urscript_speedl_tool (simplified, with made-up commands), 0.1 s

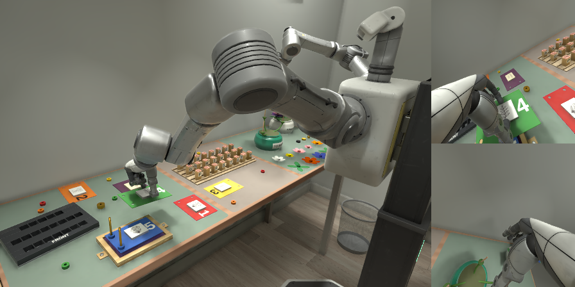R 290 252 1464, 0 100 0, -31 0 95, 104, tips 9 -10 133, 25 112 135, 7 113 135, -11 113 131. L -184 460 767, 10 99 11, 69 1 -72, 23, tips 15 -22 122, 18 -74 124, 7 -48 68, -11 -46 60. Base. Camera 569, 2 36 93, 100 -5 0

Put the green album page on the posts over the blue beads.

right: speedl(in_tool([0.000, 0.000, 0.000, 0.00, 0.00, 0.00]), a=5)
right: rq_move(0)
right: set_thumb([0.000, 0.000, 0.000])
right: set_index([0.000, 0.000, 0.000])
right: set_middle([0.000, 0.000, 0.000])
right: set_ring([0.000, 0.000, 0.000])
left: speedl(in_tool([-0.122, 0.119, -0.021, -0.02, -0.02, -0.05]), a=5)
left: rq_move(237)
left: set_thumb([0.000, 0.000, 0.000])
left: set_index([0.000, 0.000, 0.000])
left: set_middle([0.000, 0.000, 0.000])
left: set_ring([0.000, 0.000, 0.000])
set_base([0.000, 0.000, 0.00])
